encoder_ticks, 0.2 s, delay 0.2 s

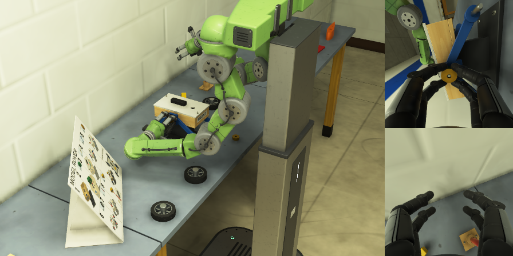R joints 29 -14 61 63 26 -71 101, 614 -470 185, 71 -29 -64, -38 -93 0, 57, tips 18 -36 146, 18 36 147, -18 37 147, -18 -37 146. L joints 15 -23 42 60 136 -133 -67, 382 29 128, 0 -100 0, 25 0 -97, 6, tips 18 11 146, 18 -11 145, -18 -10 146, -18 12 146. Torso joints 741. Base. Camera -685 1652 1293, 43 -73 -53, -86 -51 0
2383,1889,2738,2769,2343,1245,3203,57,18,-36,146,18,36,147,-18,37,147,-18,-37,146,2223,1783,2520,2735,3594,534,1285,6,18,11,146,18,-11,145,-18,-10,146,-18,12,146,741,0,0,2048

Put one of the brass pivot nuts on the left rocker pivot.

2382,1889,2738,2769,2343,1245,3203,57,18,-36,146,18,36,147,-18,37,147,-18,-36,146,2226,1823,2427,2809,3605,528,720,0,17,8,145,19,-5,142,-17,-6,144,-18,7,145,742,0,0,2048
